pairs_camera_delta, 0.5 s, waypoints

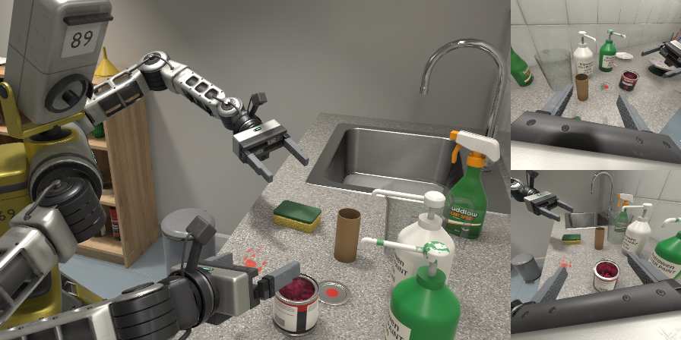R 3 139 642, 58 -10 81, 81 -1 -59, 110. L 62 -6 897, 55 60 -58, -83 37 -41, 80. Camera 531, 0 -91 -42

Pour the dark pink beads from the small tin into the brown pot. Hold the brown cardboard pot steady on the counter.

R: position x=+2 y=+18 z=-9 rotation rx=+12.6 ry=+12.7 rz=+14.8 | L: position x=+40 y=+21 z=+0 rotation rx=-12.5 ry=-12.1 rz=-3.1
